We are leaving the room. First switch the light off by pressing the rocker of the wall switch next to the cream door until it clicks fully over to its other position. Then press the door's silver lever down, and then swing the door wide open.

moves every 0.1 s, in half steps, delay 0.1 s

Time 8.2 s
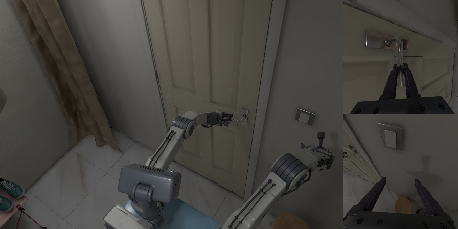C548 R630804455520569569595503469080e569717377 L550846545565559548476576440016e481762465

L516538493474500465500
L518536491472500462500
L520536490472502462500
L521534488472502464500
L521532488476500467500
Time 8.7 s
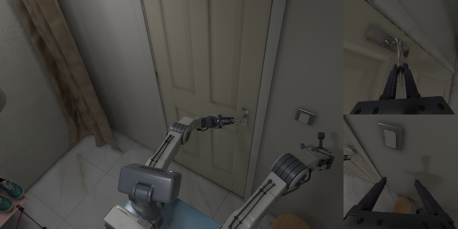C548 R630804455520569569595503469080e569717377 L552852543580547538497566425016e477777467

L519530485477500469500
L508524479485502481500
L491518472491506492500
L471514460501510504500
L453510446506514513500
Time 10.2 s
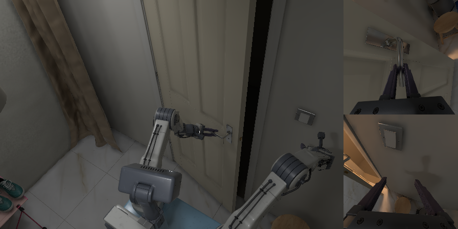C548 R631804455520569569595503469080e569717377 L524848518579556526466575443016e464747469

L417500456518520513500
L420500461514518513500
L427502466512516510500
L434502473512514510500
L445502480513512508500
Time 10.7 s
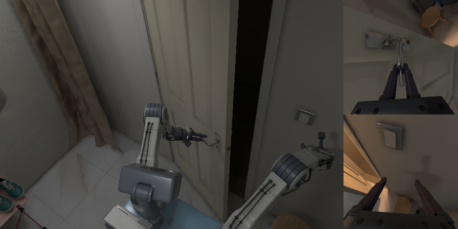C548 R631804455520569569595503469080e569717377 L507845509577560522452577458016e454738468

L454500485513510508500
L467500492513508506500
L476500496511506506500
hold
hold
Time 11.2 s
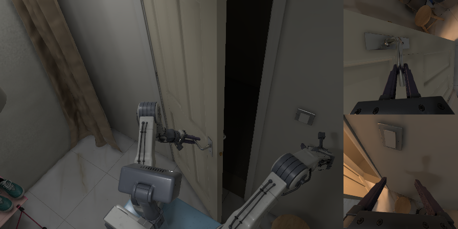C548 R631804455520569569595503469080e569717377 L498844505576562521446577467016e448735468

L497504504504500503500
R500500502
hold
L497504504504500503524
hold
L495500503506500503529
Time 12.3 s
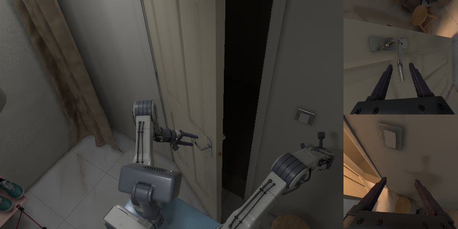C548 R631804456520569569595503469080e569717377 L493839500574564520442576472047e445730465

L515470399487540516500
L521480400487542518500
L521484400488542520500
L518486404488540522500
L516488405490540522496
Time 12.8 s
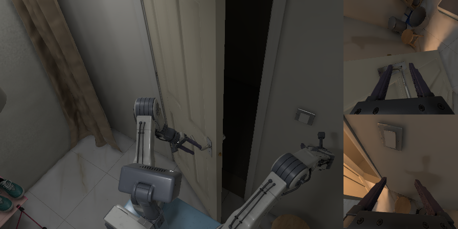C548 R631804456520569569595503469080e569717377 L496833479567574492426565485047e449718457

L515488409491538525500
L513486411491538527494
L510486412493538527500
L510486414493536529493
L511484419495536529500
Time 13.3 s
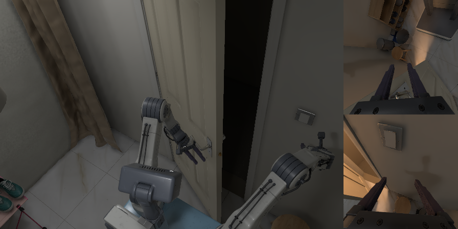C548 R631804456520569569595503469080e569717377 L499830459546584471413549504029e459711449

L512482423496534532494
L513482429498532534500
L514484435502532535493
L518484444504532535500
L521484455506532534494
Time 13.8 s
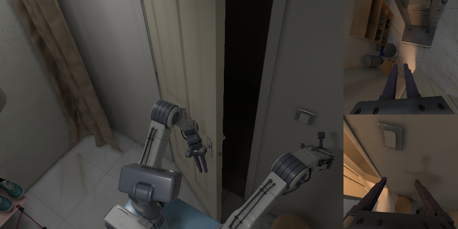C548 R631804456520569569595503469080e569717377 L503826443515591461407527527016e470706437

L524484468508530534500
L528486481512530533497
L534488494515530531500
L537490507515530531495
L543490518517530530500
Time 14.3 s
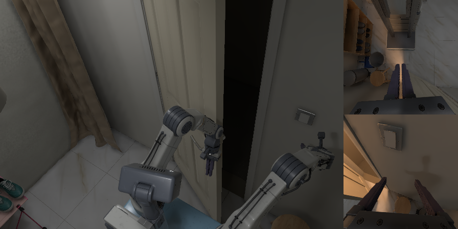C548 R631804456520569569595503469080e569717377 L509823438483594469413501549000e482707428

L547490529517532530500
L552490538519532528500
L554490547521530528500
L557490553523530527500
L560488558526530525500
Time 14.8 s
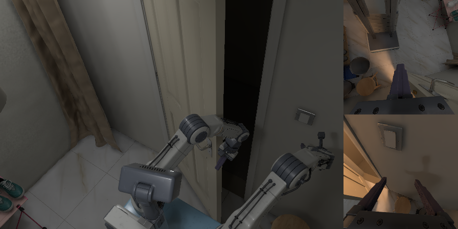C548 R631804456520569569595503469080e569717377 L519821446457590488429475566000e496716425

L563488565526530523500
L564486571528530524500
L566484583529530520500
L566482594529532518500
L561480609526536513500
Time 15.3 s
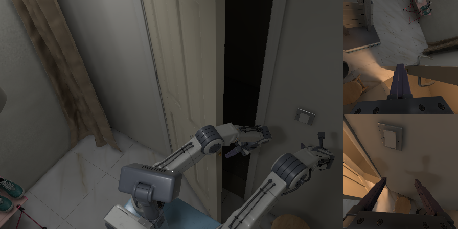C548 R631804456520569569595503469080e569717377 L533818461443580517452450572000e509732423

L551480621524538513500
L530478632522536512500
L512476634520532514500
L491478624517526517500
L476482607513518517500
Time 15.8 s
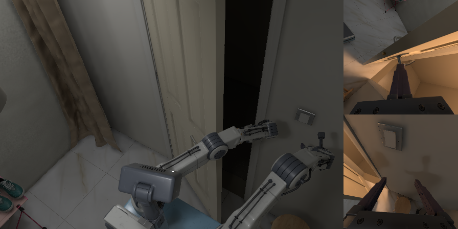C548 R631804456520569569595503469080e569717377 L541813488443569544477435572000e514749427

L470486584511512516500
L470488562508506512500
L481494537504504509500
hold
hold
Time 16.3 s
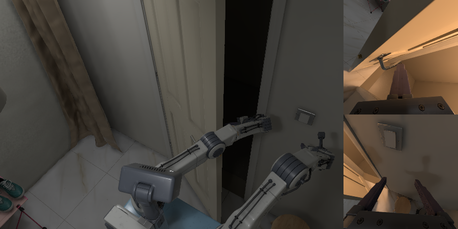C548 R631804456520569569595503469080e569717377 L535811503440560552489429569000e512756434

L500500500502500500500
hold
hold
L481498490
L463498481
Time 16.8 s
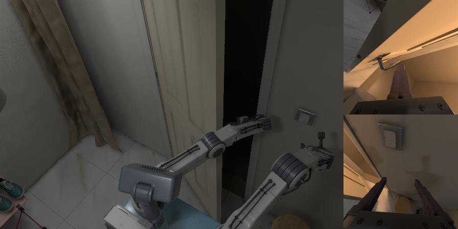C548 R631804456520569569595503469080e569717377 L535811503439559553489428568000e512756434

L448496472
L444500471
L448500472498498500500
L450500472498494500500
L449500468498492502500
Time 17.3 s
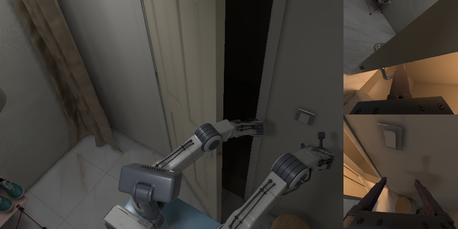C548 R631804456520569569595503469080e569717377 L525811498440560553489428568000e508739432

L438502462495488503500
L425502457493488503500
L411504453493486503500
L394504448491486502500
L378506443487484502500
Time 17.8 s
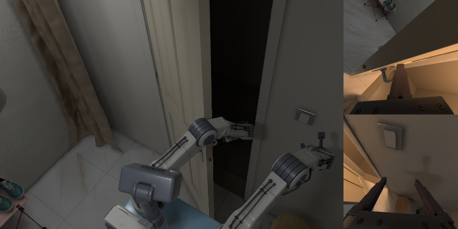C548 R631804456520569569595503469080e569717377 L510811489435560546484430570000e503728430

L373506442486482499500
L368506445486482499500
L367506451486482501500
L366504457484482501500
L365504463484482501500
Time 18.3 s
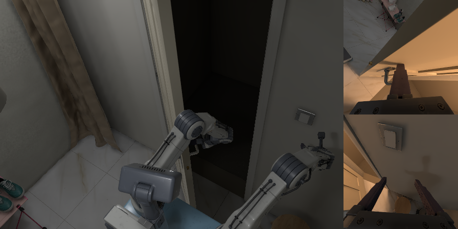C548 R631804456520569569595503469080e569717377 L482812477430564531475437574000e492715430

L363502468484484501500
L362502474485484503500
L363500481485486503500
L362500487487486504500
L361500492487488504500
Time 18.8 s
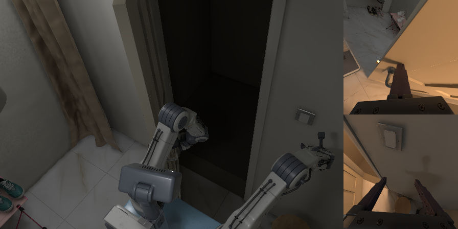C548 R631804456520569569595503469080e569717377 L452813471427566515467446577000e477707434

L362500499489490504500
L363500505491492504500
L364498509493496503500
L363498515495498503500
L364498519
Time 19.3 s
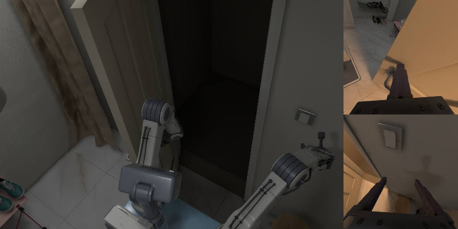C548 R631804456520569569595503469080e569717377 L422813472425566505463451579000e461704440

L365498524499500504500
L366500530502502502500
L367500534504504503500
L373500537
L383498537502504502500
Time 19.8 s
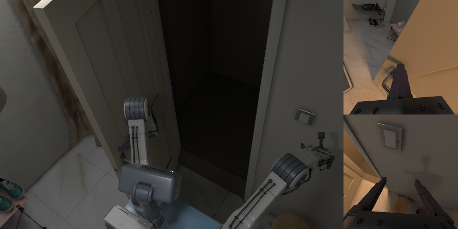C548 R631804456520569569595503469080e569717377 L392813477424565506464451579000e443704444

L397496538501502504500
L410498536
L425498533
L438498529500500502500
L451498523
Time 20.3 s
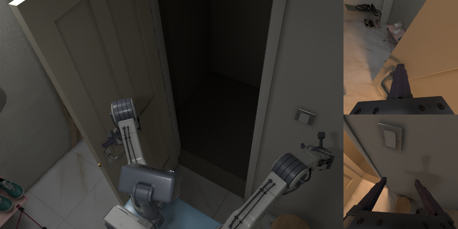C548 R631804456520569569595503469080e569717377 L372813485423563506465450579000e430708446

L462498519
hold
L489500504
L498500502
hold
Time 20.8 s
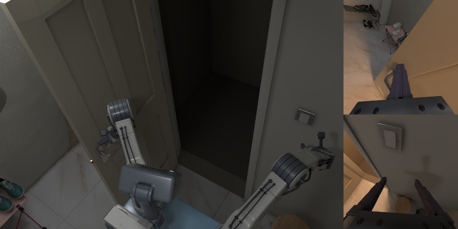C548 R631804456520569569595503469080e569717377 L365813488423563506466450579000e425709448

hold
hold
hold
L526496491500498500512
L557490480500498500540
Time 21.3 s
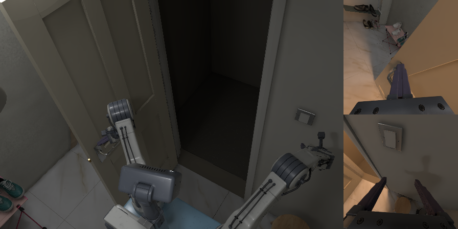C548 R631804456520569569595503469080e569717377 L365813488422563506466450579000e425710448

L589486468500500500540
L605484461500500500540
L605484461500500500538
L598486463
L577488470
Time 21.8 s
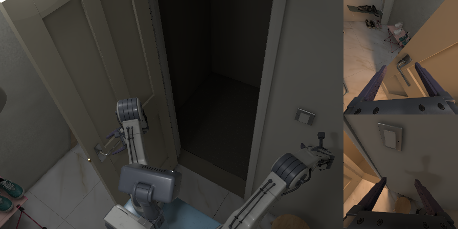C548 R631804456520569569595503469080e569717377 L385810481422563506466449579080e436705444

L555492478
L531496487
hold
hold
hold
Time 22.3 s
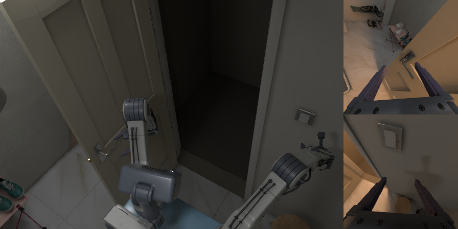C548 R631804456520569569595503469080e569717377 L394808477422563506465449579080e443702441

hold
hold
hold
hold
hold
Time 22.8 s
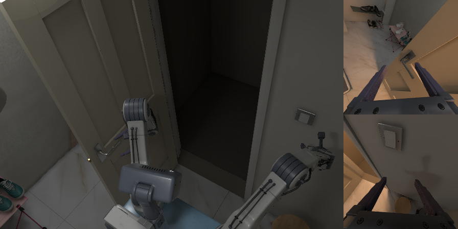C548 R631804456520569569595503469080e569717377 L394808477422563506465450579080e443702441

hold
hold
hold
hold
hold
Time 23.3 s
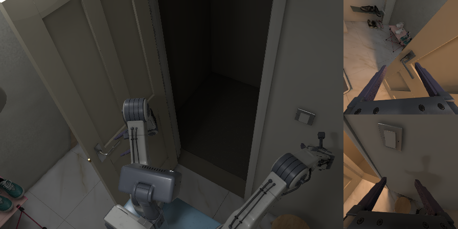C548 R631804456520569569595503469080e569717377 L394808477422563506465450579080e443702441

done
